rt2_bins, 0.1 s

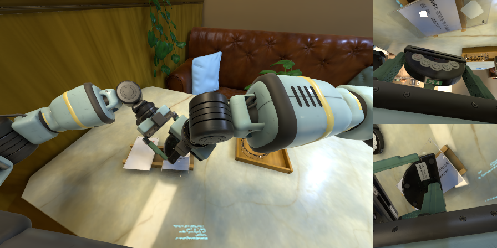R 455 53 126, 32 29 -90, -41 -81 -41, 0. L 472 81 118, -31 -71 -64, 85 -50 14, 107. Base. Head 8 45. Camera 229 11 457, 70 10 -71, 14 -99 0

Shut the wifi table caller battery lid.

0 125 124 133 128 128 128 255 128 128 128 128 128 128 31 128 128 128 128 128
